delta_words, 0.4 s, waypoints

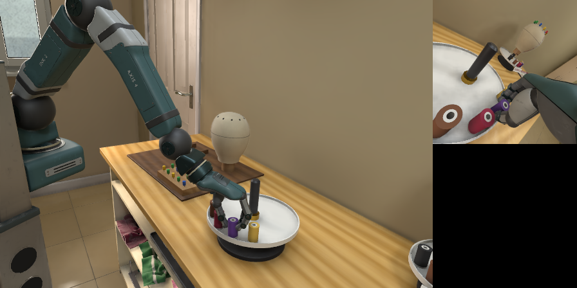R 54 402 604, 15 99 -5, 93 -16 -33, 18, tips 14 28 124, 23 61 125, 7 62 125. Camera 1308, 1 32 95, 100 -3 0

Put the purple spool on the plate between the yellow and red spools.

R up 2 tipaway 0 open 2t500498500i500502500m500502500
